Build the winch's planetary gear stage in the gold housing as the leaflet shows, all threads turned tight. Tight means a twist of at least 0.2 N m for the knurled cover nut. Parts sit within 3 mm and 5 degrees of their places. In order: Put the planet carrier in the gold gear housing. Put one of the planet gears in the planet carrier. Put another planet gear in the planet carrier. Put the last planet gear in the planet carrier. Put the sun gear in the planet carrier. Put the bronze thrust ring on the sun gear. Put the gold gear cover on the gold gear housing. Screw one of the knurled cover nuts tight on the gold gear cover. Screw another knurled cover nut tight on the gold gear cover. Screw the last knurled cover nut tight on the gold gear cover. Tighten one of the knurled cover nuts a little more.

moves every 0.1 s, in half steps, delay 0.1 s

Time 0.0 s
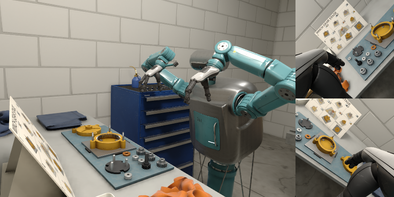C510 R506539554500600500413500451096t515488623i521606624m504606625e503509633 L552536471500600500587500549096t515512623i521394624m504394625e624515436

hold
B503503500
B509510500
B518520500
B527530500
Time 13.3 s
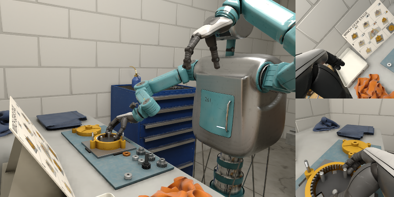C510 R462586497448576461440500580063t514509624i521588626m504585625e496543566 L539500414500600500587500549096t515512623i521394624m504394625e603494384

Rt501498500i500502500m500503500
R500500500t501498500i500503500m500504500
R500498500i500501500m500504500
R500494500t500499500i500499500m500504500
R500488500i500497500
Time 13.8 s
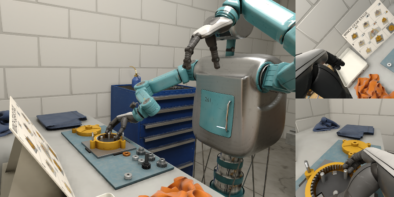C510 R462585497448576461440500580068t515507625i521590626m504589625e496543566 L539500414500600500587500549096t515512623i521394624m504394625e603494384

R500482500t500498500m500499500
R500480500i500499500e493486501
R500480500t500499500
R500486500
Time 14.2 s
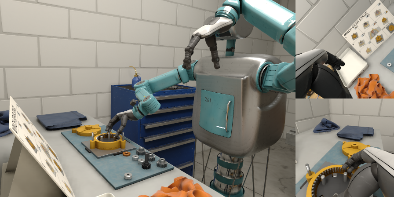C510 R462582497448576461440500580068t515505625i521588626m504590625e495541566 L539500414500600500587500549096t515512623i521394624m504394625e603494384

hold
hold
hold
R500474500503496499500t500505500i500495500m500494501
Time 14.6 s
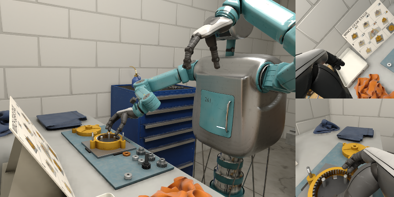C510 R462580497448576461440500580068t515505625i521588626m504589625e494540566 L539500414500600500587500549096t515512623i521394624m504394625e603494384

R503448499505492498500t500510500i500490500m500489501
R509436495511482496500t500511500i500489500m500488500
R518438489516474494500t500511500i500488500m500488500e487456500
R531452481520468494500t500510500i500489500m500489500
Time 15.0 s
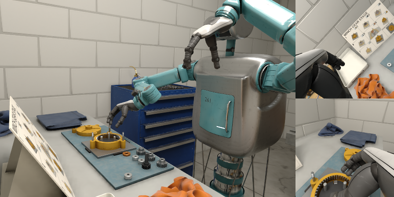C510 R463570497454580461433497574048t515515625i521578626m504578625e493536567 L539500414500600500587500549096t515512623i521394624m504394625e603494384

R540468475521466492500t500509500i500494500m500495500
R546486473521468492500t500503500i500496500m500496500
R546496473520468494500m500499500
R546502473520468494500t500504499i500496499m500497499
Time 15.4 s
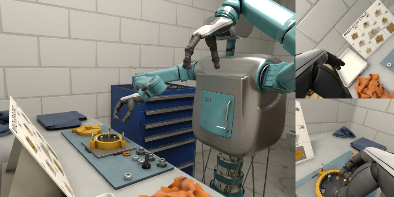C510 R472565492467587464417491555031t515523625i521569626m504569626e491530565 L539500414500600500587500549096t515512623i521394624m504394625e603494384

R546500473519468491500t500502500i500500499m500499500
R546500473519468491500i500501500e495476473
R546502473521466492500e491458472
R544502472521466492500e493448468
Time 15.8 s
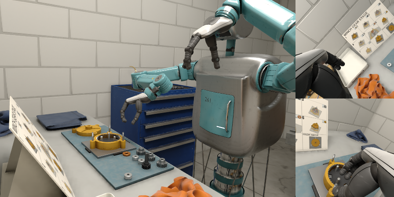C510 R483565486480594471406489532028t515525625i521568625m504568626e490527560 L539500414500600500587500549096t515512623i521394624m504394625e603494384

R544504472521468492500e494442464
R543514474519468491500e499452464
R540526476521468492500
R531540481521468492500
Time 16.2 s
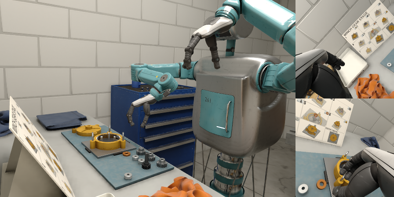C510 R492568481490598483401492508028t515525625i521569625m504568626e489516552 L540500414500600500587500549096t515512623i521394624m504394625e603494384

R522552486519468491500
R511560490519470493500
R503562495516472494500e503514497
R499554497511480496500
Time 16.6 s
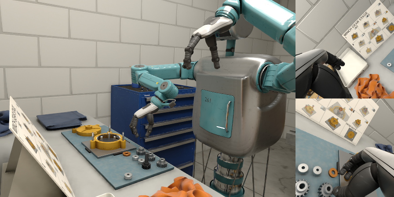C510 R496579478498600496401497484028t515525625i521569625m504568626e489519548 L539500414500600500587500549096t515512623i521394624m504394625e603494384

R500538500505490498500
R500522500
hold
hold
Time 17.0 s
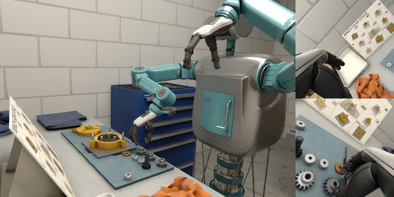C510 R496586478500600500403500477028t515525625i521569625m504568626e490521548 L539500414500600500587500549096t515512623i521394624m504394625e603494384

hold
R500514500
R500528500
R502530501
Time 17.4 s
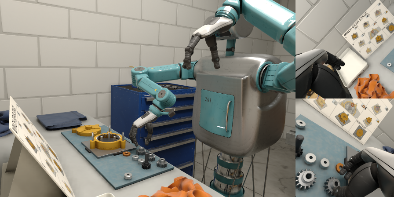C510 R496588478500600500403500477028t515525625i521569625m504568626e490522548 L539500414500600500587500549096t515512623i521394624m504394625e603493384

R500524500
R500514500
hold
hold
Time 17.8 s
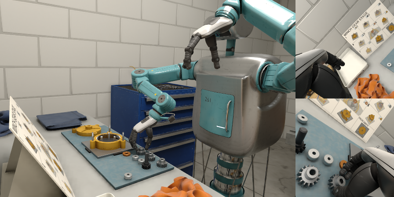C510 R496592478500600500403500477028t515525625i521569625m504568626e491525548 L539500414500600500587500549096t515512623i521394624m504394625e603493384

Rt500504500i500497500m500497500
Rt500506500i500495500m500494500
Rt500506500i500495500
Rt500505500i500495500m500494500
Rt500501500i500495500m500494500
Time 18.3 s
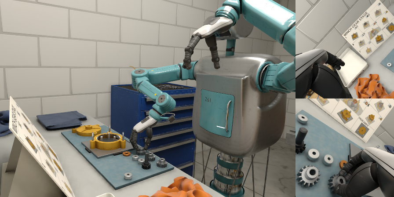C510 R496592478500600500403500477018t515530625i521564626m504563626e491525548 L539500414500600500587500549096t515512623i521394624m504394625e603493384

Ri500499500m500497500
Rt500507498i500497499m500499499
Rt501513496i499495498m500498498
Rt501516495i499492497m500497498
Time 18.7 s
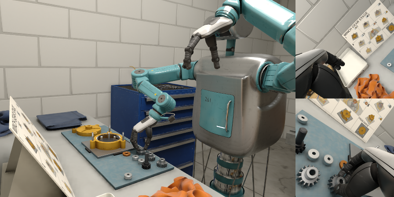C510 R496592478500600500403500477016t515530625i521562626m504561626e491525548 L539500414500600500587500549096t515512623i521394624m504394625e603493384

R500498500t501514496m501496498
R500494500i500491497m501495498
R500474500
R500452500500496500500e493468506
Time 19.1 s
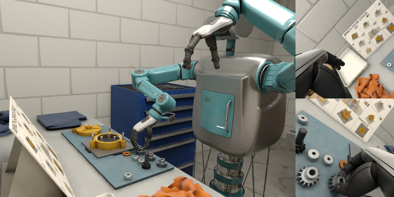C510 R496591478500600500403500477014t516532624i521562625m504561625e491525548 L539500414500600500587500549096t515512623i521394624m504394625e603494384

R500426500500488500500e490450517
R497406501500478500500e490442531
R487394505500470500500e491434549
R473398512501464498500e494436566
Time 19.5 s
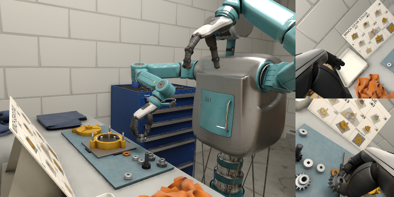C510 R496575478500600500406500466014t516532624i522562625m504561625e489516551 L539500414500600500587500549096t515512623i521394624m504394625e603493384

R445422523501462498500e499454588
R420450534500462500500e505474599
R405470542500462500500e511488600
R401486542500462500500e514502588
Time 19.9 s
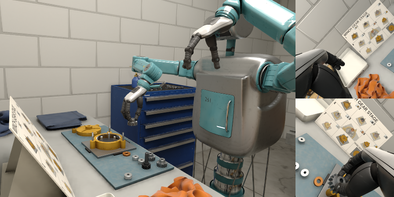C510 R483560484500600500419500442014t516532624i522562625m504561625e489506568 L539500414500600500587500549096t515512623i521394624m504394625e603494384

R412518537500462500500e514514566
R431550530500466500500e509524537
R459568516499472502500e505530522
R484570506499478502500e502530510
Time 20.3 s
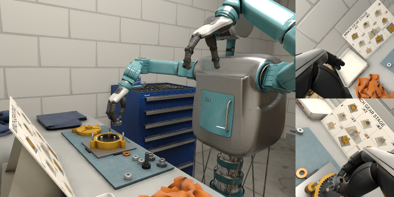C510 R467566491501600500436500423014t516532624i522562625m504561625e492508582 L539500414500600500587500549096t515512623i521394624m504394625e603494384

R499558502
R502538501500494500500
R503520499
hold
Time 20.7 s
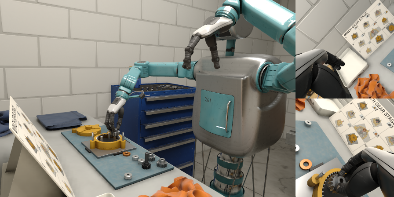C510 R466576492501600500443500418014t516532624i522562625m504561625e492514583 L539500414500600500587500549096t515512623i521394624m504394625e603494384

hold
hold
R498500499499494502500
R498500499497484505500
R497502501497482505500
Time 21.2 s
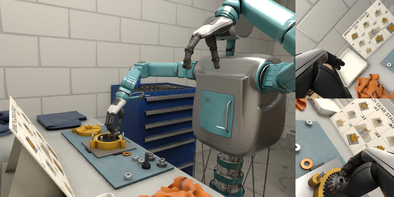C510 R466577492500600500444500417014t516532624i522562625m504561625e492514582 L539500414500600500587500549096t515512623i521394624m504394625e603494384

R497506501
R500510500
R501512498
R500510500
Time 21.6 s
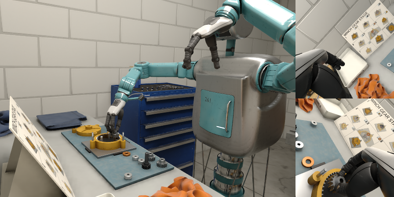C510 R465578492498600498451497413014t516532624i522562625m504561625e492515583 L539500414500600500587500549096t515512623i521394624m504394625e603494384

R500510500
R500510500
R500512500
R500512500
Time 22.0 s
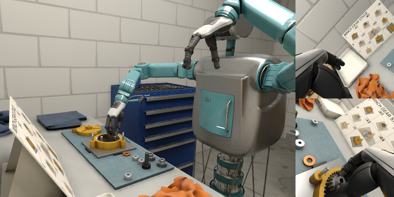C510 R465581492498600498451498413014t516532624i522562625m504561625e492516583 L539500414500600500587500549096t515512623i521394624m504394625e603494384

R500510500
R500510500
R501510498
R501512498
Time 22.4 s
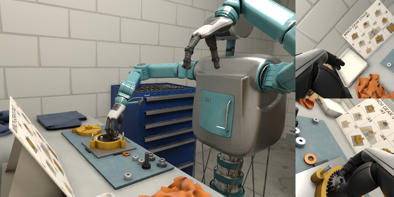C510 R465583492498600498451498413014t516532624i522562625m504561625e492517583 L539500414500600500587500549096t515512623i521394624m504394625e603494384

R500510500
R500508500
hold
hold
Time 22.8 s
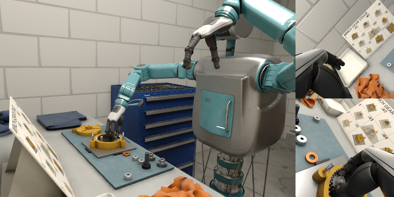C510 R465586492498600498451498413014t515532624i522562625m504561625e492518582 L539500414500600500587500549096t515512623i521394624m504394625e603494384

hold
Rt500506499i499496499m500497499
R500498500t501500500i500499500m500499500
R500496500t500499500i500501500m500501500
R500494500t500499500i500502500m500502500
R500488500t500499500i500502500m500503500
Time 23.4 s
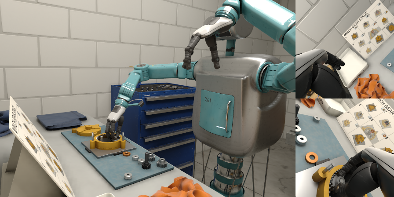C510 R465585491498600498451498413017t516530625i522563625m504562626e492518582 L539500414500600500587500549096t515512623i521394624m504394625e603494384

R500480500t500498500i500503500m500503500
R503462499t500496500i500504500m500506500e499476502
R511450494500498500500
R540452476501494498500
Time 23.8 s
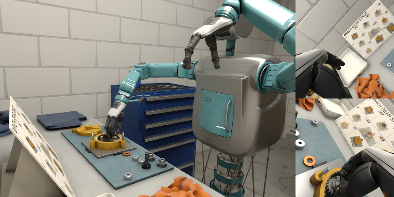C510 R466579491497600498451497413025t515527625i522567625m504567626e492516583 L539500414500600500587500549096t515512623i521394624m504394625e603494384

R567464456503492499500
R585482445503490499500
R591494441500490500500
R594502440501488498500e488502439
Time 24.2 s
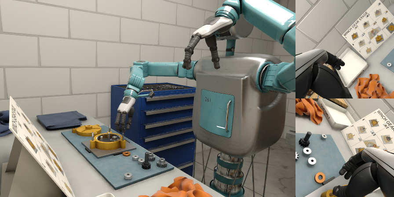C510 R480573482498600499457499410028t515526625i522568625m504569626e491513578 L539500414500600500587500549096t515512623i521394624m504394625e603494384

R594504440501488498500e491500430
R590510443501490498500
R586520447501490498500
R562540462501492498500
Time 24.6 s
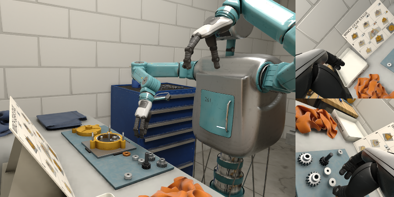C510 R500574469499600500464500407028t515526625i522568625m504569626e488514564 L539500414500600500587500549096t515512623i521394624m504394625e603494384

R535554477500494500500
R513552491500496500500
R503538497
R500520500
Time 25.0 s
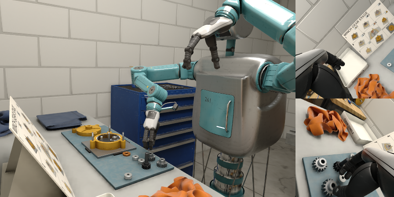C510 R506584465499600501468500405028t515526625i522568625m504569626e489521555 L539500414500600500587500549096t515512623i521394624m504394625e603494384

hold
hold
hold
R499516502498498499500
R498530504e502510501
